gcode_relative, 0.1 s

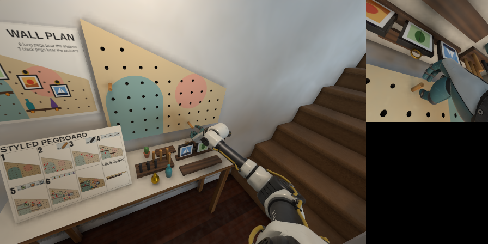R 582 -589 172, 96 -29 -4, 5 28 -96, 26, tips 15 26 124, 24 67 125, 6 67 126, -10 41 65, -21 40 58. Base. Head -40 26. Camera 122 -65 648, 63 -57 -52, -64 -77 7

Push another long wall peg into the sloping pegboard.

G91 G1 X-0.7 Y2.7 Z3.5 A4.2 B0.7 C-2.5 S26.7
